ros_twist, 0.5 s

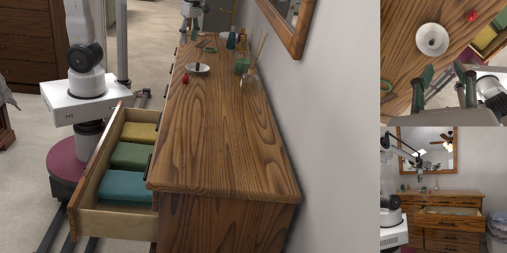R 342 358 420, 0 0 -100, 25 -97 0, 45. Camera 1530 -411 841, -71 49 -52, 52 85 8

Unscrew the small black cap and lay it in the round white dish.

twist: {linear: {x: -0.013, y: -0.018, z: 0.013}, angular: {x: 0.00, y: 0.00, z: 0.00}}
gripper: {position: 0.070}
